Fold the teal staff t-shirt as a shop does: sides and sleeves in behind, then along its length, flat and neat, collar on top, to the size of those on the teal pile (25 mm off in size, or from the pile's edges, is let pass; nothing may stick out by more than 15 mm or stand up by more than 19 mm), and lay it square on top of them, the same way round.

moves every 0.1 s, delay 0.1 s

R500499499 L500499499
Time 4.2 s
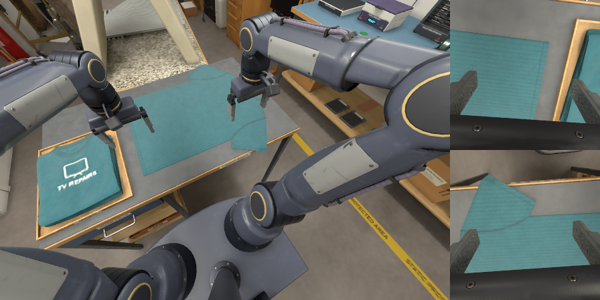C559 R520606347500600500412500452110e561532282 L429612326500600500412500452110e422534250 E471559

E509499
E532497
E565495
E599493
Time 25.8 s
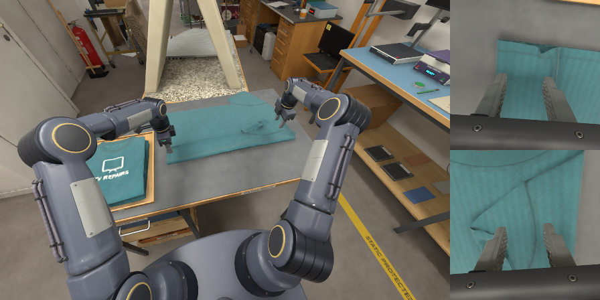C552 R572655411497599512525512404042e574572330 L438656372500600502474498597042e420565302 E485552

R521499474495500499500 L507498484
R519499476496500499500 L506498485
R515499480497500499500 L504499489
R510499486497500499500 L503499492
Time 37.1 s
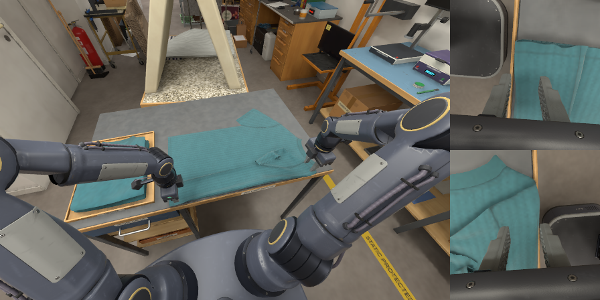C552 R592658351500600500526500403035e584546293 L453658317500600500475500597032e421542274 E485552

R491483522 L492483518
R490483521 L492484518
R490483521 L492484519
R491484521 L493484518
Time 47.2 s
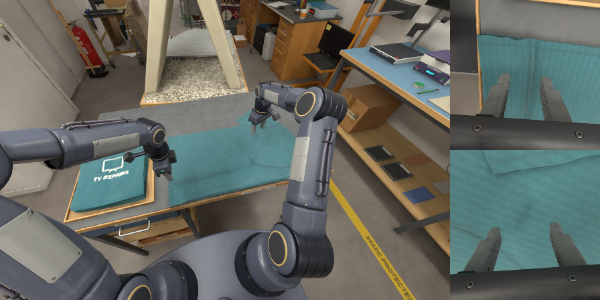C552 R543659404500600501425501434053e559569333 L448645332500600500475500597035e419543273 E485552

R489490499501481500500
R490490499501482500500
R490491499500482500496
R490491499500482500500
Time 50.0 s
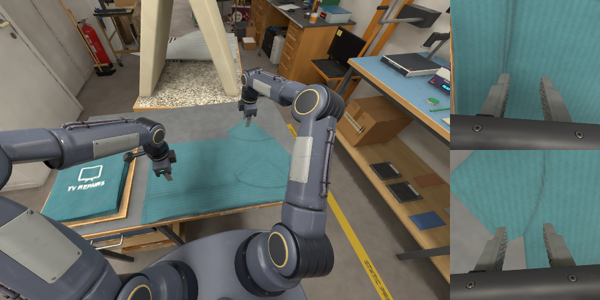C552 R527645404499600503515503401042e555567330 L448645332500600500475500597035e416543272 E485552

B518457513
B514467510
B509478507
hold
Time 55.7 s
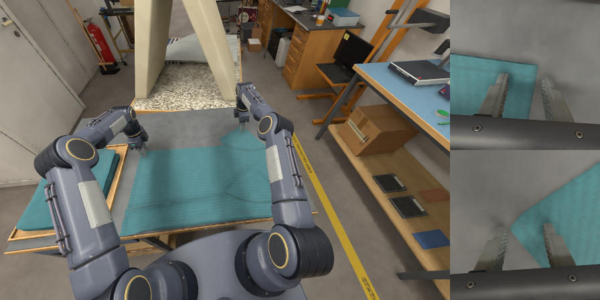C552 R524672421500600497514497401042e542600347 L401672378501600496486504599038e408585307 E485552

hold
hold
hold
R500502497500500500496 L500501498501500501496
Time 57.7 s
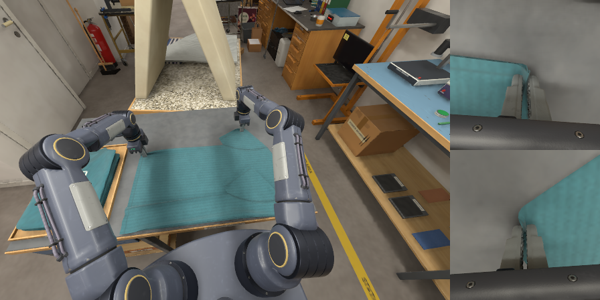C552 R524673417500600500514500401004e547593346 L402673375500600500487500599006e406580304 E485552

hold
hold
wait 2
R500498497500500500500 L501499497500500500500
R500493497 L501496497
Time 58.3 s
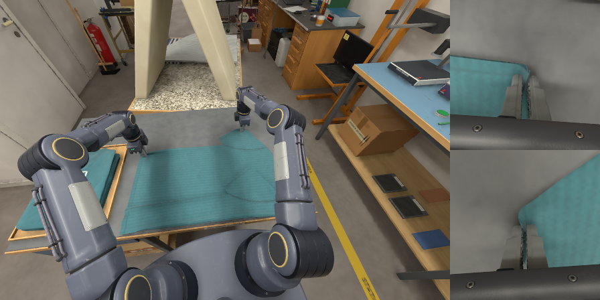C552 R524673417500600500514500401004e548591345 L402673374500600500487500599006e406580303 E485552

R500490498 L500494498
R500489498 L500494499500500500495
R501489498 L501494499
R501487497 L501494498
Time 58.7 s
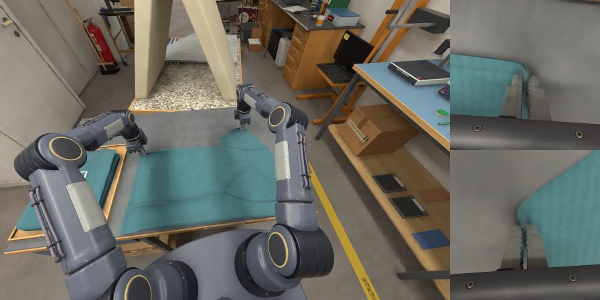C552 R524669416500600500514500401004e548589344 L402671374500600500487500599005e406579303 E485552

R500485496 L501493498501500500500
R500484495 L500493497
R501483494 L500492497
R501481493 L500491496
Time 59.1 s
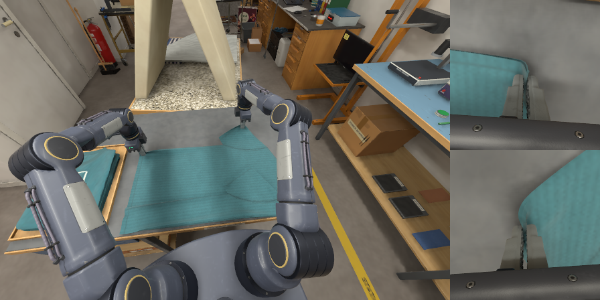C552 R525663415500600500514500401004e549585343 L402668373500600500487500599004e406577301 E485552

R501480490 L501490495
R501478488 L501490494501500500500
R502477486 L501490494
R502478484 L500490493
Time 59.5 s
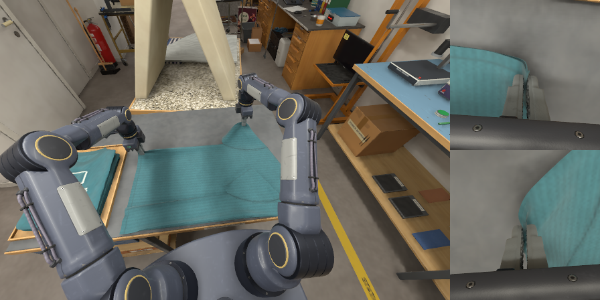C552 R525654411500600500514500401004e551578339 L402664371500600501487499599004e405574299 E485552

R502479482 L500490492501500500500
R502480481 L501491491
R502480480 L501491490501500501500
R502481478 L501492490501500501500
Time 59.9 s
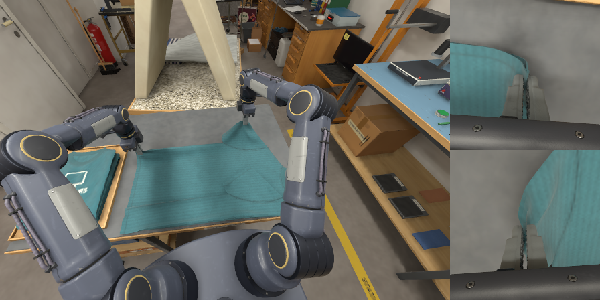C552 R526646404500600500514500401004e555568334 L402660368500600502486498599004e405569296 E485552

R503483476 L501492490502500500500
R503485476 L501492489
R503486475 L501493488501500500500
R503486473 L502493488
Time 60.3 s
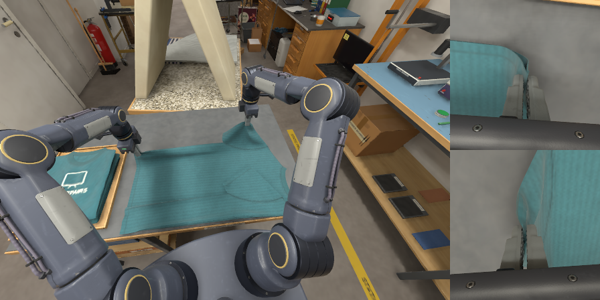C552 R527639394500600500514500401004e558559326 L403657364500600504486496599004e404565292 E485552

R503488471 L502494487502500500500
R503489471 L501495487
R503491470 L501496487502500501500
R504493470 L501496487
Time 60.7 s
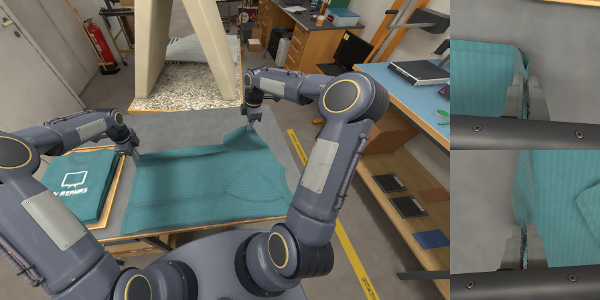C552 R528634382500600500514500401004e562552317 L403655359500600506486494599004e404560287 E485552

R504494470 L501496486502500500500
R503495469 L501497486502500500500
R503497469 L502498486502500500500
R504499470 L502499487
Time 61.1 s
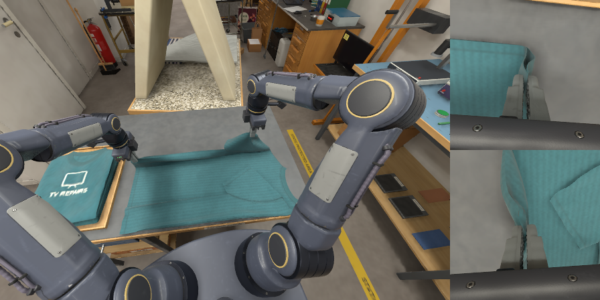C552 R529632369500600500514500401004e566545307 L404654354499600509487491599004e404556282 E485552

R504501470 L502500487502500500500
R503503470 L501500487
R503504470 L501501486502500500500
R503505471 L502502487
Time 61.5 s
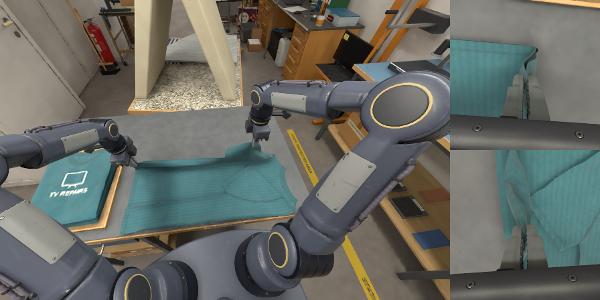C552 R531633357500600500514500401004e568541298 L404654348499599511487489598004e404553277 E485552

R504507472 L502503487501500501500
R504509472 L501503488502500501500
R503510472 L501504488
R503511474 L501504488501500500500
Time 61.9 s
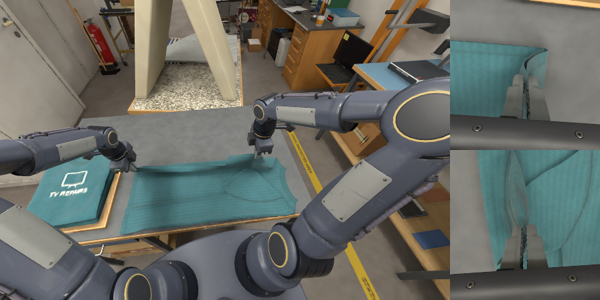C552 R532637345500600500514500401004e570538290 L405656343498599513487487598004e404551274 E485552

R503513475 L501505489501500500500
R503514477 L502506489502500500500
R502515478 L502506490
R502517479 L501506491
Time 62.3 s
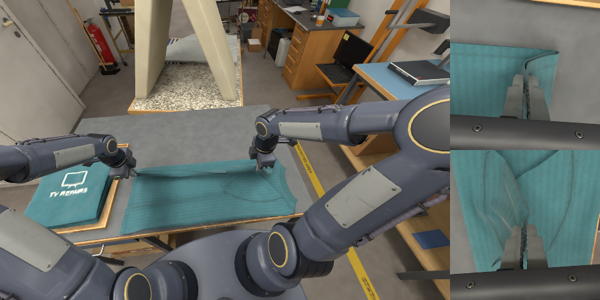C552 R533643335500600500514500401004e570537285 L406659339498599515487485598004e404549271 E485552

R502518481 L501507492501500500500
R502518482 L501508492
R502518484 L501508493501500500500
R502519487 L500508493501500500500
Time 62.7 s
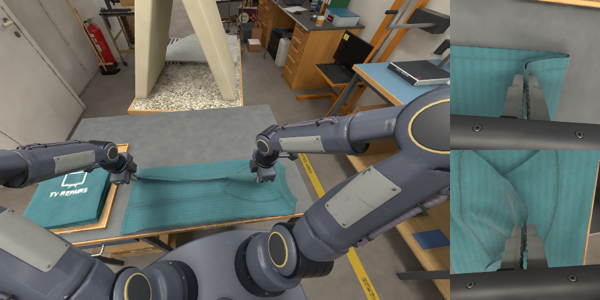C552 R534651327500600500514500401004e571537285 L406662336498599516487484598004e403549271 E485552

R502519489 L500507494
R501517491 L501507496
R501516492 L501507497501500501500
R501515494 L500506497
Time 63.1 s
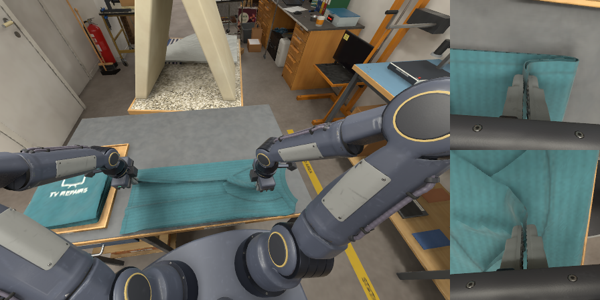C552 R534659323500600500514500401004e570538289 L406665334498599516487484598004e403550271 E485552

R501513496 L500505497
R501511496e501505513 L501505498
R500510497 L501504499
R501509498 L501503499
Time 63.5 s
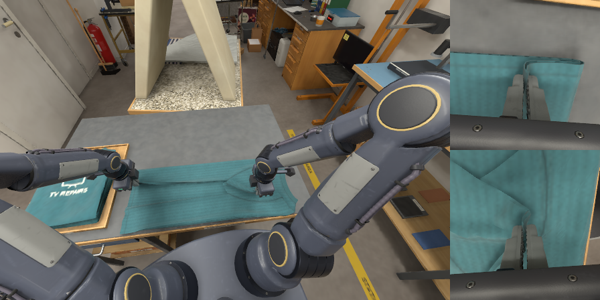C552 R535664321500600500514500401004e569540295 L406668333497599517487483598004e403550272 E485552

R500507498 L500502498
R500505498 L500502498
hold
hold
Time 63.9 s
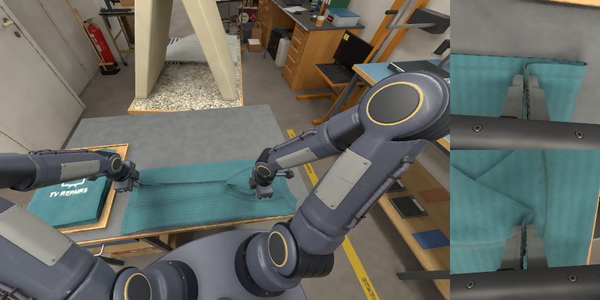C552 R535667321500600500514500401004e569542299 L406669333497599517487483598004e403551273 E485552

L500499500
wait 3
R501500500
R501500501
hold
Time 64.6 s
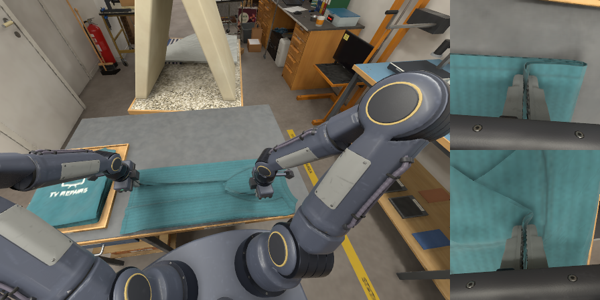C552 R535668321500600500514500401004e568542299 L406669333497599517487483598004e403551273 E485552

hold
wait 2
R500500498499500500500 L500500498497500499510
R500501497497500500506 L500500497494500499506
R500501497495500499500 L501501497493500499500
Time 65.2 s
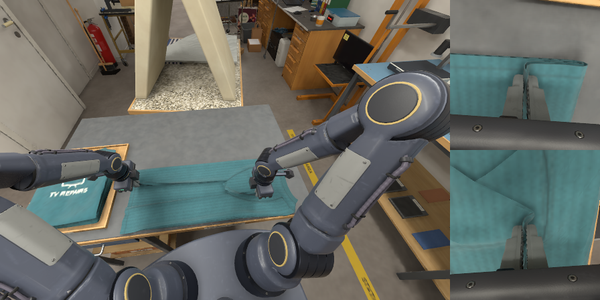C552 R535668321500600499514499401004e568542300 L406669333498599515487485598004e403551274 E485552

R501501496495500499511 L501501497493500499511
R501501496495500500500 L500501497493500499500
R501501496496500500517 L501500496493500499511
R500502497496500499500 L501501496493500499500
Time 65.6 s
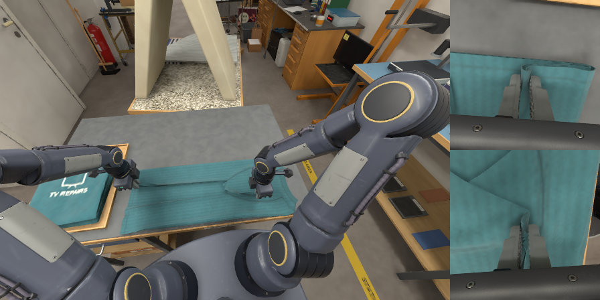C552 R535668320501600492514492401015e569543302 L406670332500600505486495599010e402554276 E485552

R500502497495500499505 L501501497492500499505
R500501497495500499500 L501501497492500499500
R501501496496500499500 L501500496493500499500
R501501494497500500500 L501499494
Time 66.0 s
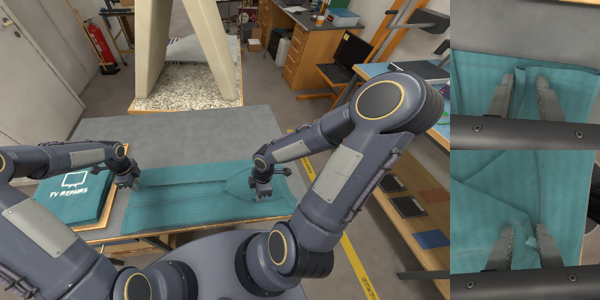C552 R535669319502599485514485402026e569545305 L406671331501600493487507599026e401556280 E485552

R502500492498500500500 L501500492498500500500
R502499491498500500500 L501500490
R502500491 L501500490499500500500
R501500492499500500500 L501499490
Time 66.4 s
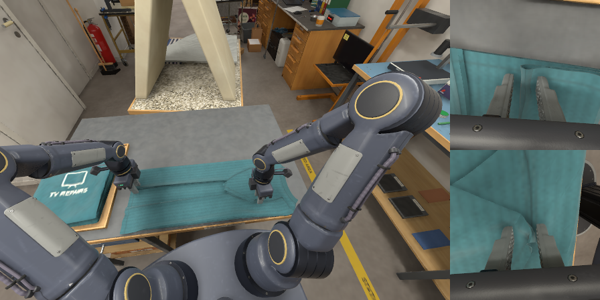C552 R535669316502598481514481403026e569545305 L407671328502599489487511598026e401556280 E485552

R501500492498500499500 L501499490
R501499491 L501499491499500500500
R502500491499500500500 L502500491
R502500492499500500500 L502500491
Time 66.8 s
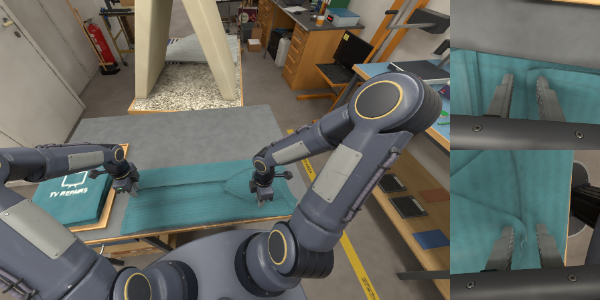C552 R536669313503598479514479403026e569545305 L407671324502599488487512598026e401555278 E485552

R501500492498500500500 L502500490499500500500
R501499492 L501500491
R501499492499501500500 L501498491
R500493494 L501493492501499500500
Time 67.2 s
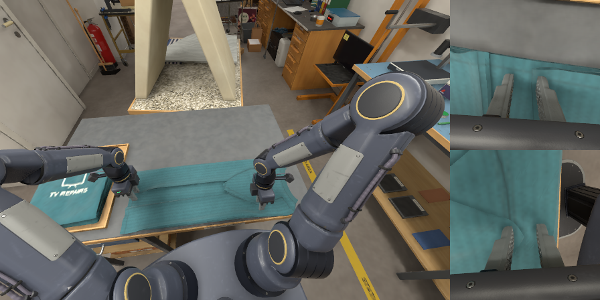C552 R536669310503597477514477404026e569545305 L408671321502599486487514598026e402554277 E485552

R499487497499502499500 L501487493502498500500
R498484499500502499500 L501484495502498501500
R497485500500502500500 L501485495502497501500
R495489503501503500500 L501488495501496500500
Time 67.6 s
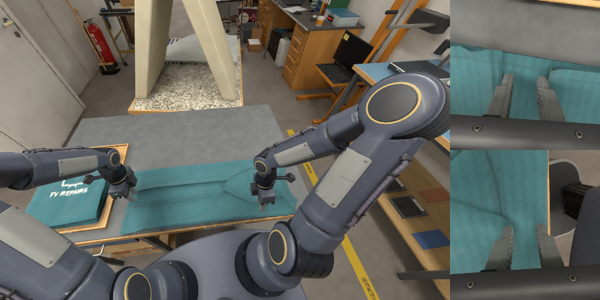C552 R536665309503597476511476404026e570543300 L408667318501599489484511598026e403550272 E485552

R492491508502505499503 L499492495501494500503
R486490514503509499500 L498493494501490501500
R481487519504511500505 L498490492502486501505
R478485521504512499500 L498488491502484501500
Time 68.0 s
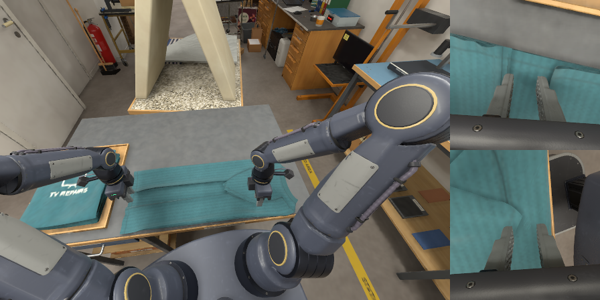C552 R532660312502598479503478402029e569541297 L408663316502600491475509596026e404547267 E485552

R477484522505513499500 L497488490502483501500
R476484523505514499500 L497488490502483501500
R476484523505513499504 L497488489502483501504
R476484524505513499500 L497488489501483501500
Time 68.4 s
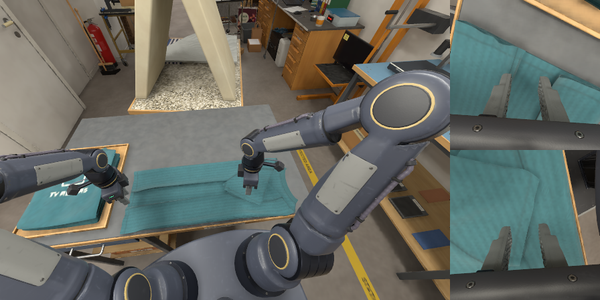C552 R522654322500599485484485402031e566540298 L407658312502600494452506588031e407543260 E485552

R476484524505513500500 L497488490501483501500
R477484523505513500500 L497489491502484501500
R477484523506514499504 L497488490502483501504
R478485522505513499500 L498488490502484501500
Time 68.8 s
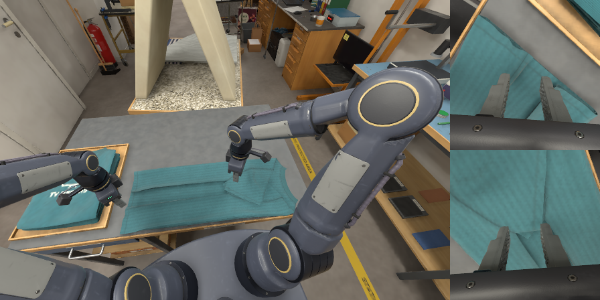C552 R512647333499600492465492407035e562540301 L405653308502600497432503573035e409540253 E485552

R479486521505512499500 L498489491501485501500
R484489516504509500500 L498492493501488501500
R489492510503506500500 L499494494501492501500
R495495505501503500500
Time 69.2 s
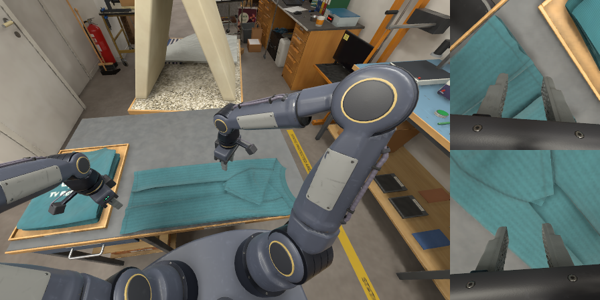C552 R503641341500600499449499414039e557541303 L404649305500600500417501556039e412538247 E485552

L500498499500499500500
hold
hold
hold
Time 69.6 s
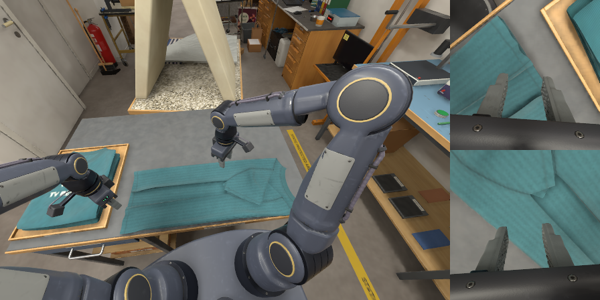C552 R502640343500600500447500415039e556541304 L404648304500600500415500553039e413538246 E485552

hold
B499503498
B494514493
L500500498 B488528487
B483541481
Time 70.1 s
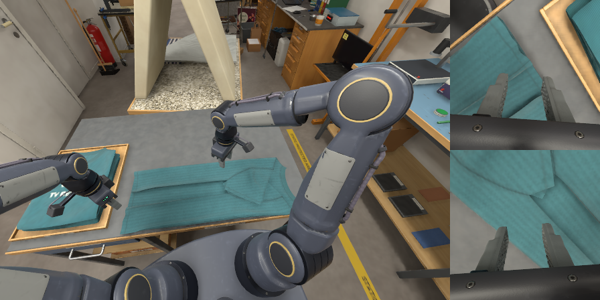C552 R501641343500600499447499415039e555541303 L403648304500600500415500553039e411538245 E485552

B481548477
B479553475
B479553475
B482546478
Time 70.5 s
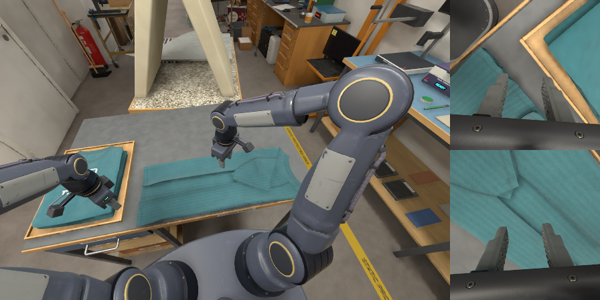C552 R502640343500600500447500415039e556541304 L404648304500600500415500553039e412538245 E485552

B486536483
B491523489
hold
hold
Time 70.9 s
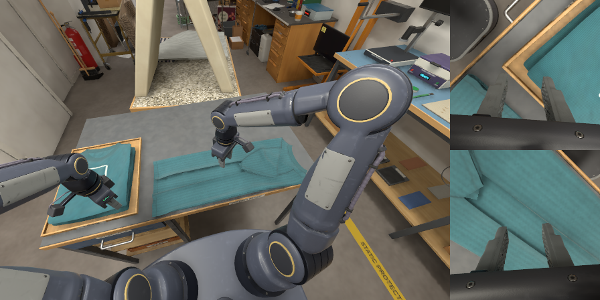C552 R502640343500600500447500415039e557541305 L404648305500600500415500553039e414538247 E485552

R501500500 B500500500
R494501500500501500500 L502501499500498500500
R486502500501503500500 L503503498500496499500
R480506503501505499500 L507504499500494499500
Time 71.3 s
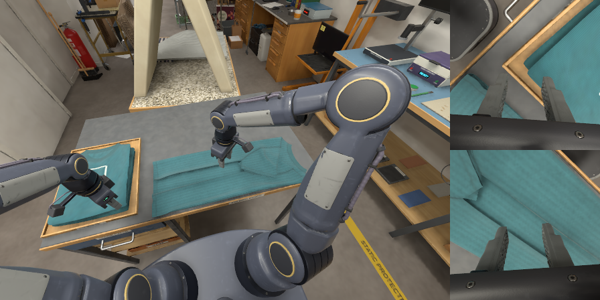C552 R500641343500600500446500416039e555541305 L404648304500600500415500552039e412538246 E485552

R474508505500507499500 L511505500500492500500
R467510507500509500500 L513506501500491500500
R462512507501511500500 L514507500500489499500
R459512507501511499500 L515508500500488499500
